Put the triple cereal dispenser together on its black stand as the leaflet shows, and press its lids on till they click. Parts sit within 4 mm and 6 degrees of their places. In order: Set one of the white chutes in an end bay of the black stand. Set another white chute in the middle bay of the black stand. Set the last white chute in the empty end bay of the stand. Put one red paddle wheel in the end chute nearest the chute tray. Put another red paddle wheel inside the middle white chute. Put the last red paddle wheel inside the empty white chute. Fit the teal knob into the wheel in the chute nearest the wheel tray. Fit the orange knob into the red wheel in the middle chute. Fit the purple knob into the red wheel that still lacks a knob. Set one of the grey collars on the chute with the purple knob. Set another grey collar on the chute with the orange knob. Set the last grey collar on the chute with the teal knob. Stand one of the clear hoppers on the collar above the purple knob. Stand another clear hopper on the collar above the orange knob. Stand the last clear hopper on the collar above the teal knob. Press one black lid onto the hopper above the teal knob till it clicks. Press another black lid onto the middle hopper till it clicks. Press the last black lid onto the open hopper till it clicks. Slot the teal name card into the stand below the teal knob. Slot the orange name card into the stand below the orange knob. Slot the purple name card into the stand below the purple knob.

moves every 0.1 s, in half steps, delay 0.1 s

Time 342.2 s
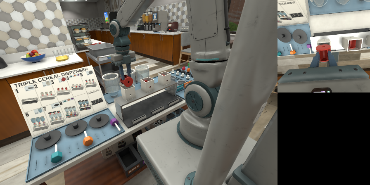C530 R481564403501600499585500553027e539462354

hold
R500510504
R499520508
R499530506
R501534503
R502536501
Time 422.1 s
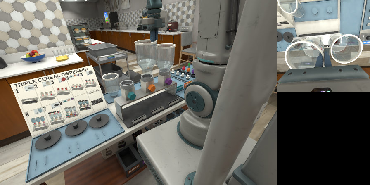C530 R521531428500600501585499553004e548460346

R498508499499500502500
hold
R500498500
hold
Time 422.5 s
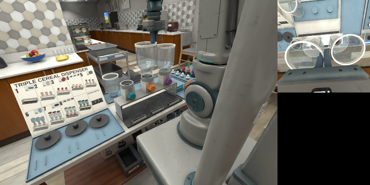C530 R521533428500600500585500553004e547460346

hold
hold
R501508503499500502500
R500518504
R500526504497500501500
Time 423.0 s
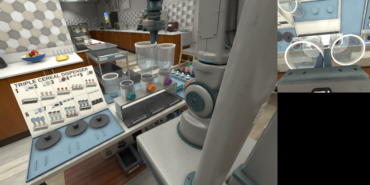C530 R521533428500600500585500553004e547460346

R499528502
R500526500
R501522498
R501512498
